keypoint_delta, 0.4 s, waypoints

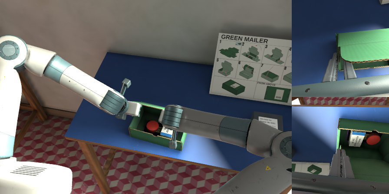R 89 935 636, 17 86 48, -93 -3 38, 2. L -109 933 707, 19 86 48, 95 -4 -31, 14. Base. Camera 1080, -5 76 64, 100 6 0

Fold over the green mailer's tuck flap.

R500501500496500501505500498 L456465504519504482486502503 B500500500
